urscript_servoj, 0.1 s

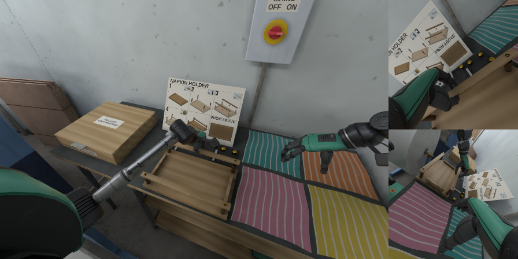R joints 48 31 -30 75 78 -89 -63, 533 -180 169, 1 0 -100, 9 100 0, 96, tips 15 -12 123, 21 106 124, 4 106 125, -13 107 122, -28 104 102. L joints 21 29 -25 103 17 -72 28, 528 192 96, 3 1 -100, -100 3 -3, 16, tips 14 -32 124, 23 -63 125, 6 -62 125, -10 -43 56, -22 -42 51. Torso joints 336. Base. Head 22 38. Camera 99 32 602, 70 30 -65, 37 -93 -2
servoj([0.8362, 0.5496, -0.5279, 1.3167, 1.3672, -1.5549, -1.1033]) # right
rq_move(0) # right
set_thumb([0.015, -0.012, 0.123]) # right
set_index([0.021, 0.106, 0.124]) # right
set_middle([0.004, 0.106, 0.125]) # right
set_ring([-0.013, 0.107, 0.122]) # right
set_little([-0.028, 0.104, 0.102]) # right
servoj([0.3669, 0.5076, -0.4409, 1.8041, 0.2926, -1.2614, 0.4901]) # left
rq_move(214) # left
set_thumb([0.014, -0.032, 0.124]) # left
set_index([0.023, -0.063, 0.125]) # left
set_middle([0.006, -0.062, 0.125]) # left
set_ring([-0.010, -0.043, 0.056]) # left
set_little([-0.022, -0.042, 0.051]) # left
set_torso([0.336])
set_base([0.000, 0.000, 0.0000])
set_head([0.3842, 0.6627])

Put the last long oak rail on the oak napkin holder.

servoj([0.3636, 0.5064, -0.4422, 1.7975, 0.2899, -1.2514, 0.4901]) # left
rq_move(253) # left
set_thumb([0.016, -0.052, 0.117]) # left
set_index([0.022, -0.052, 0.121]) # left
set_middle([0.005, -0.052, 0.120]) # left
set_ring([-0.010, -0.042, 0.056]) # left
set_little([-0.022, -0.042, 0.050]) # left
set_base([0.000, 0.000, 0.0001])
set_head([0.3870, 0.6598])
